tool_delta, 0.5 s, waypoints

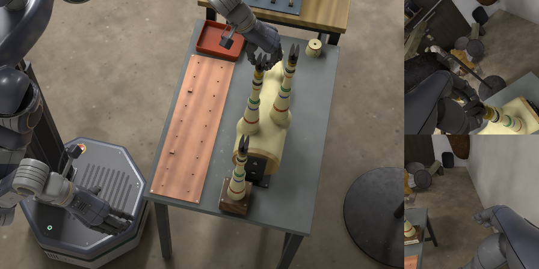R -204 1405 556, 34 87 36, 72 0 -70, 96, tips 15 -12 123, 21 106 124, 4 106 125, -13 107 122, -28 104 102. L 174 1327 931, 0 100 -1, -97 0 23, 20, tips 15 -28 125, 24 -63 126, 6 -63 125, -10 -43 56, -22 -42 51. Base. Camera 1847, 1 88 47, 100 -1 0

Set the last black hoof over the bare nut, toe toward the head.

R500500500 L499500511500501494485t501485496i498511497m500507497r500500500l500500500 B500500500
